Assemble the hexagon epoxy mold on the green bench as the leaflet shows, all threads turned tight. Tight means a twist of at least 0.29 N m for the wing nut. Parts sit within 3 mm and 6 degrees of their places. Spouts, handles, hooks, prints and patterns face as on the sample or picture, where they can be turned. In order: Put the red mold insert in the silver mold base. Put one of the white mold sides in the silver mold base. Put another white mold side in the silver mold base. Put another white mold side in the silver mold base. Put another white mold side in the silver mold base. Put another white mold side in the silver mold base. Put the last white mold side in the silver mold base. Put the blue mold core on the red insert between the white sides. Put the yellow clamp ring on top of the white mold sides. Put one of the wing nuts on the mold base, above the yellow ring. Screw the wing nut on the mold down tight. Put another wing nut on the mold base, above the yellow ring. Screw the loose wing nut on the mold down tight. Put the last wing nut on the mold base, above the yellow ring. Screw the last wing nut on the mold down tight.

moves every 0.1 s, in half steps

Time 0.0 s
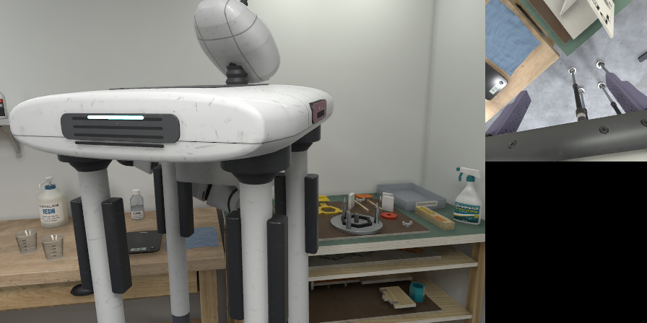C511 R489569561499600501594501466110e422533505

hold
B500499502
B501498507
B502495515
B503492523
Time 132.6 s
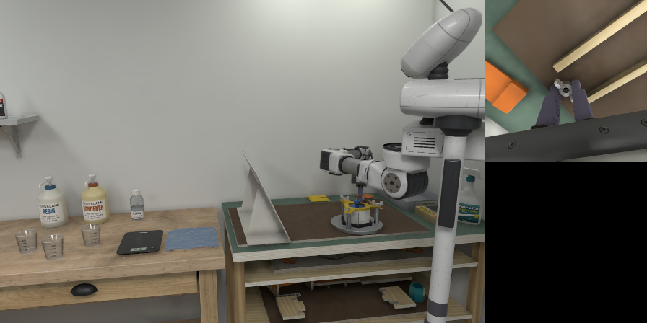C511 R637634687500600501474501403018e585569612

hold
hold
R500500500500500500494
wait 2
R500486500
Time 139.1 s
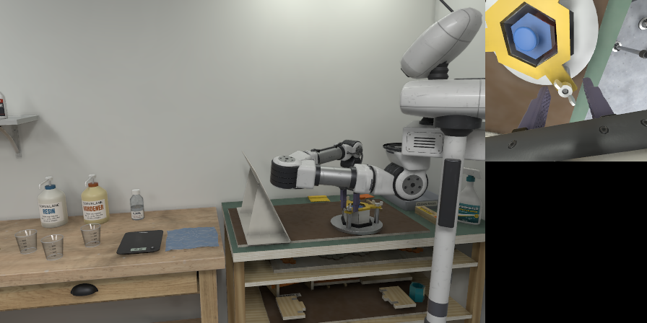C511 R598614594500600501555501417048e531561534

R488498492
R464496478
R445494484
R438496512500502500500e500504455
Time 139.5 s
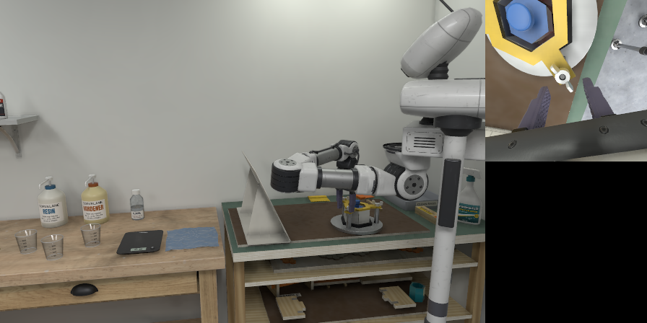C511 R593613591500600501556501417048e531563525

R447500548500506500500
R462502568
R506502570500506500500
R562500560499506502500
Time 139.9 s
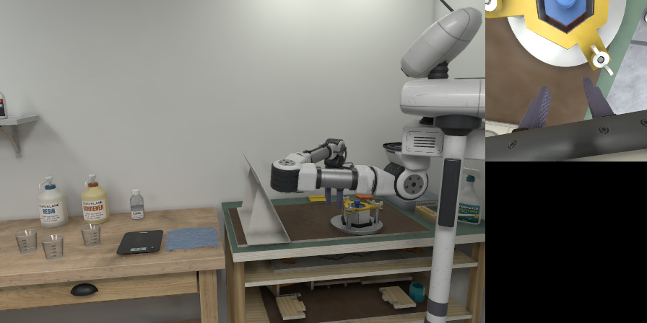C511 R586613603501600500553500415048e531563531

R589498533501506503500e509484600
R573498496502504501500e508486555
R543500468501504498500e505490509
R526500452501506498500e499500484
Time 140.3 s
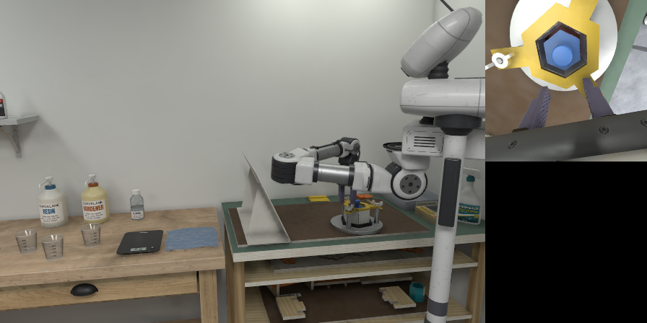C511 R600613604500600501550501413048e532560544

R496500449500506500500e495506455
R452498447500506500500e491514406
R430500465
R438500499498504499500
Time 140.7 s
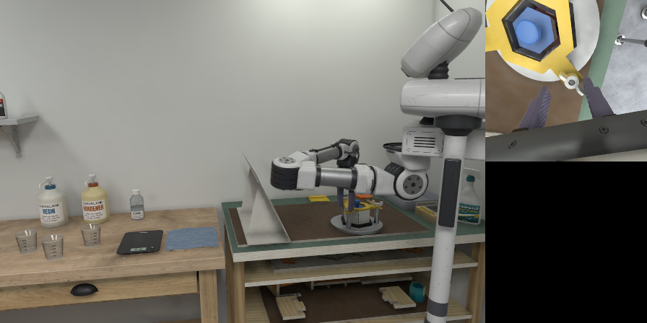C511 R593613595500600501546501411048e531562530

R464502533498506499500
R477502551500506500500
R509500554500506500500
R553500551501506503500
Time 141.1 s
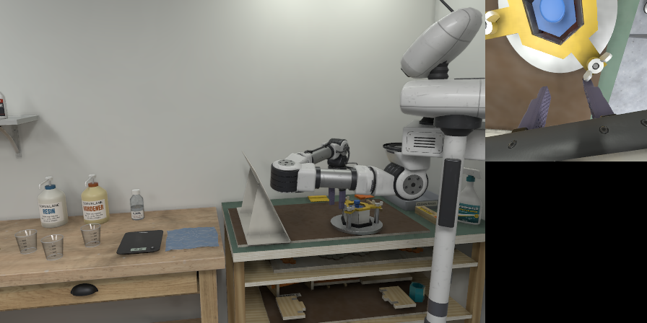C511 R589613603500600500543500410048e531564534

R577500529499506502500e509480589
R567498495500504500500
R539498466501504498500
R522500451501506498500
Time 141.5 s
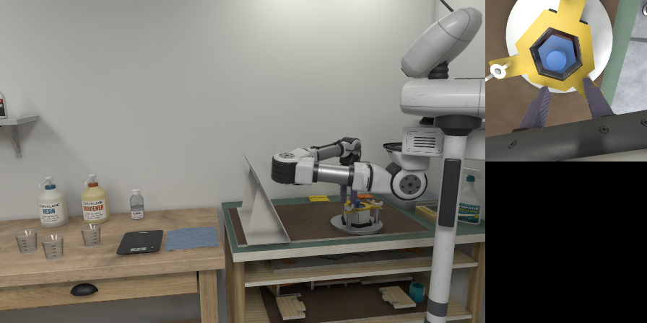C511 R601613604500600500540500408048e532561545

R492500449500506500500
R447500454500504500500
R426500474500504500500
R438500507500504500500
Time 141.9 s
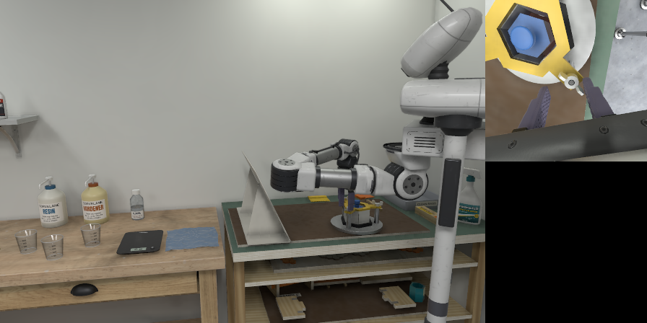C511 R593613596500600501536501407048e531564531

R466500537500506500500
R485500553500506500500
R515500552500506500500e504488560
R558500544499506502500
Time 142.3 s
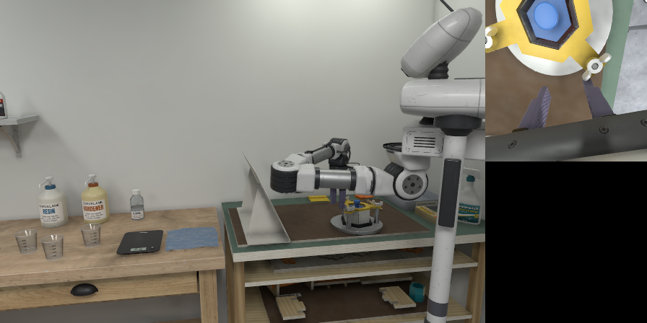C511 R590613604500600501533501405048e531564536

R579500521
R563500489500504500500
R534500463501504498500
R514498449501506498500
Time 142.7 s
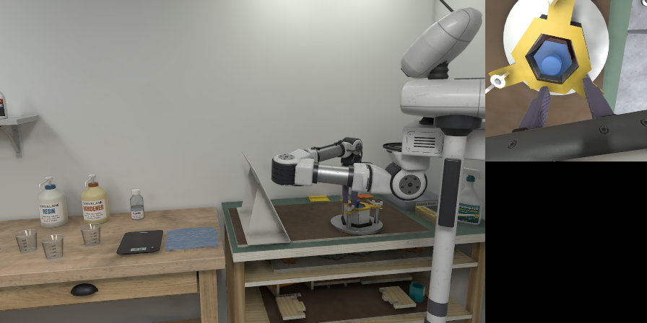C511 R602613604500600500529500404048e532562546

R488498452500506500500
R452500461500506500500e490510417
R449504473500504500500e492510422
R485508481500504500500
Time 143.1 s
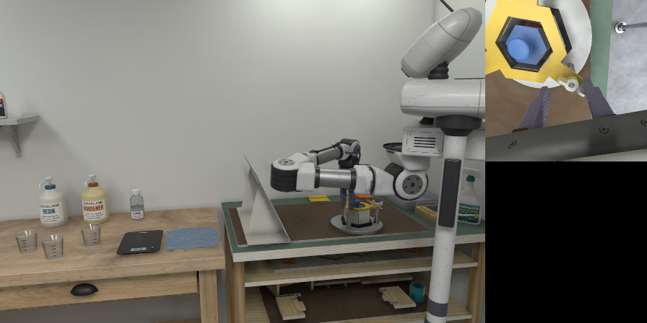C511 R596613596500600501526501403048e531564533

R518508491500504500500
hold
hold
hold
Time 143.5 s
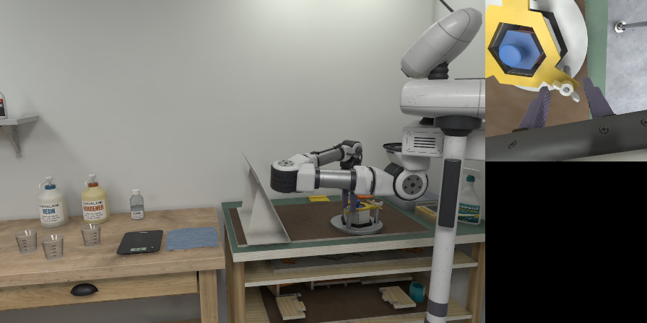C511 R598614595500600501524501403048e531565534

R500500500
R500500500498500499464
hold
R500500500500500500500
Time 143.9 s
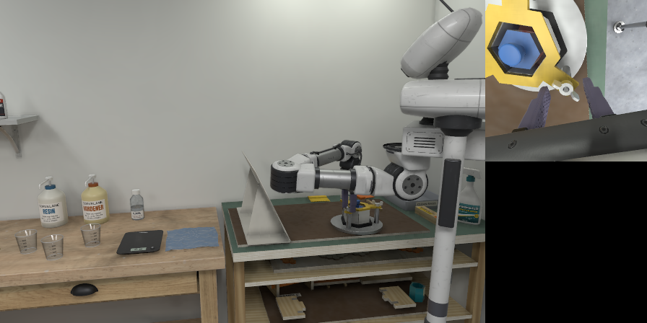C511 R598614594500600500524500403048e531565534

hold
hold
hold
R500500500500508500500
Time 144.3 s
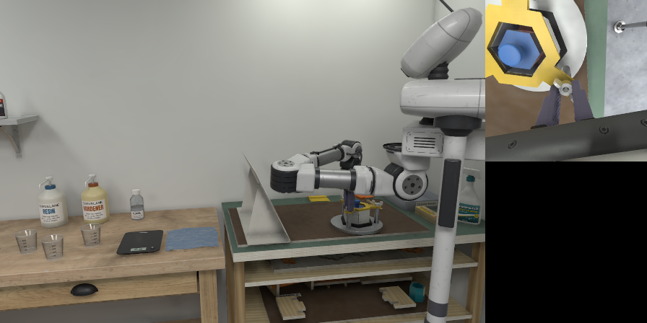C511 R598614594500600501524501403018e531565534

R500500500500544500500
R502500501500582500493e498514504
R502500501500606500504
R502500501500610500500
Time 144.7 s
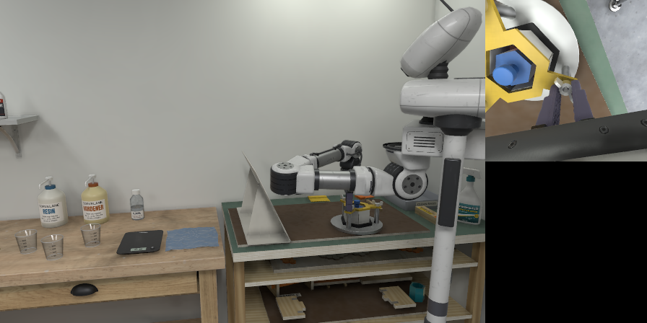C511 R598614595500600501478501402018e531567535

R500500500500612500500e499518502
R500500500500612500500e501484498
R501500498500612500500e500480496
R501500498500612500500
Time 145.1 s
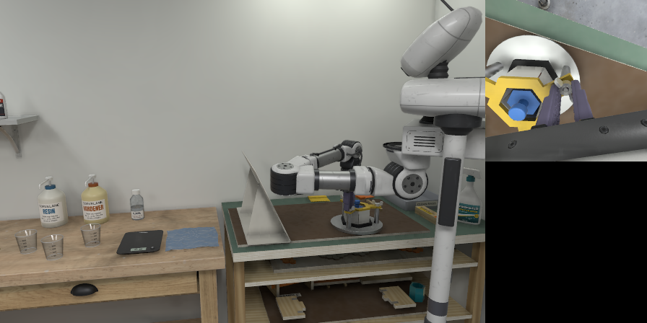C511 R598614595500600501417500445017e531567535

R501500498500612500500
R499500497500606500500e501524503
R498500499500572500500
hold
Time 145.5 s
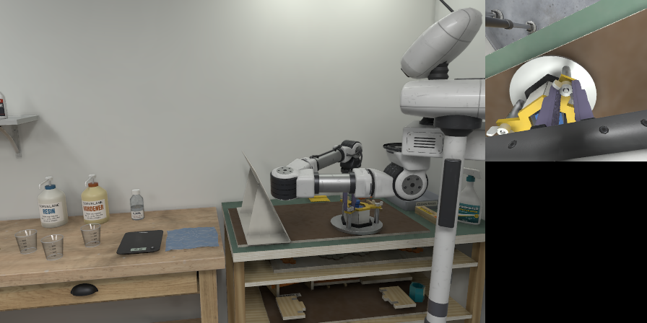C511 R598614595500600501400500506018e531570535

hold
hold
R498500499500506500514
hold
hold
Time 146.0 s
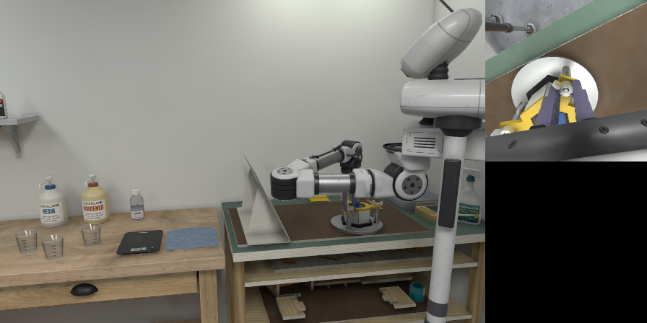C511 R598614594500600501400500509027e531571535

hold
hold
hold
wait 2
R500488500500500500518e500480500
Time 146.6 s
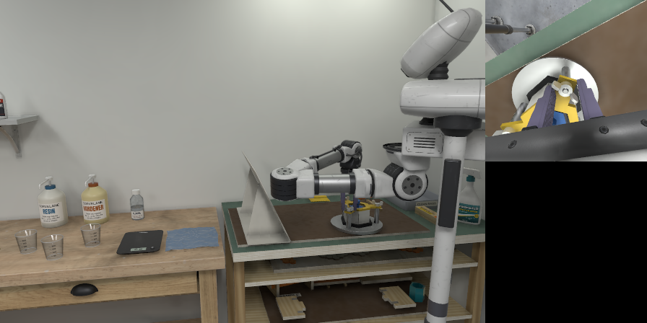C511 R598614594500600501401500510032e531571535

R500472500e503454499
R499448502e501432494
R499430502e504440500
R499420502e505448503
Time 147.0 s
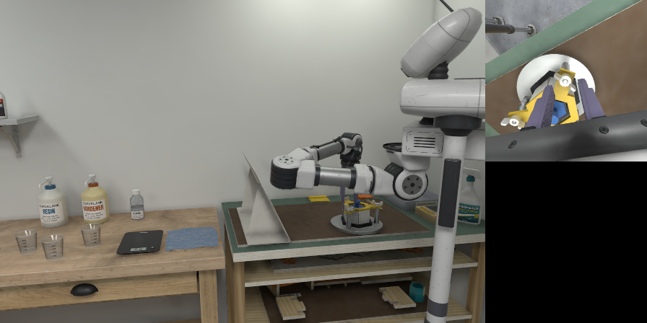C511 R598605595500600501401500510043e531560535

R500422500e506458505
R500438500e507456499
R501458498e507460495
R500480500e504476496
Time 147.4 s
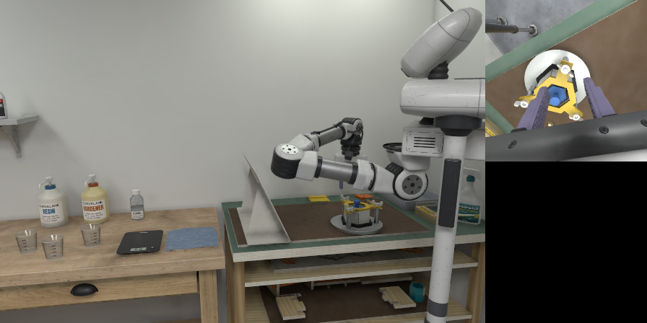C511 R598592594500600501401500511050e532552534

Re503490499
hold
hold
hold
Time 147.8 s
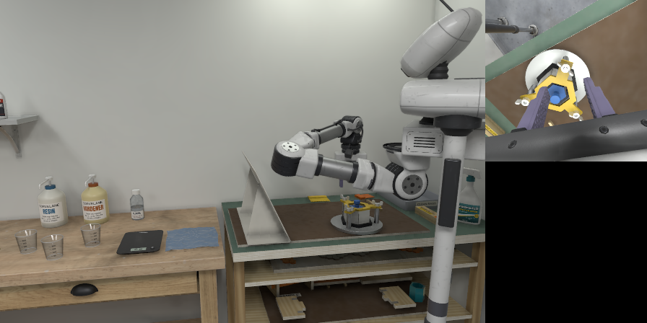C511 R598591595500600501401500511050e533550534

hold
hold
hold
hold
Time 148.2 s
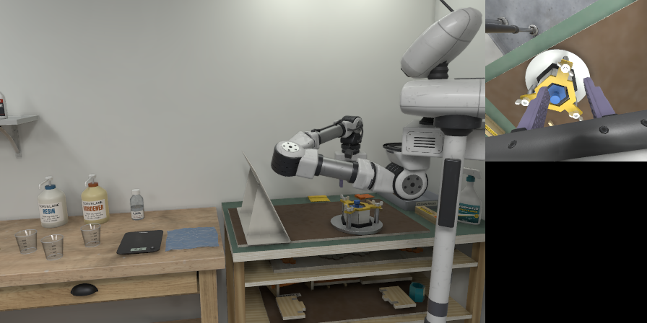C511 R598591595500600501401500510050e533550534

hold
hold
hold
hold
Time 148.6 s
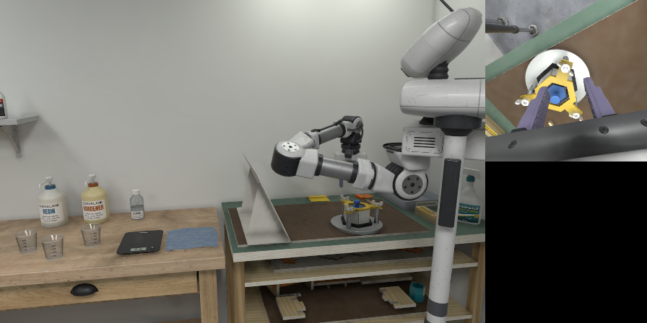C511 R598591595500600501401500510050e533550534

done
